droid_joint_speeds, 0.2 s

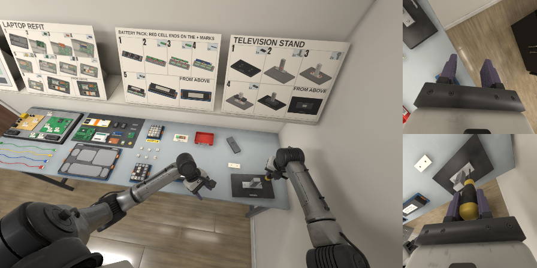R joints 59 4 -70 48 56 -81 -150, 623 -43 203, 0 0 -100, 19 -98 0, 29. L joints -1 21 -15 111 54 -91 111, 360 155 182, -5 -57 -82, -100 9 0, 50. Torso joints 575. Base. Head 40 56. Camera 214 46 912, 43 36 -83, 64 -77 0

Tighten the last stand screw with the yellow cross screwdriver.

[-0.02, -0.02, -0.01, -0.04, -0.01, 0.04, -0.02, 1.00, 0.00, 0.00, 0.00, 0.00, 0.00, 0.00, 0.00, 0.47, 0.000, 0.000, 0.000, 0.00, 0.00, 0.00]
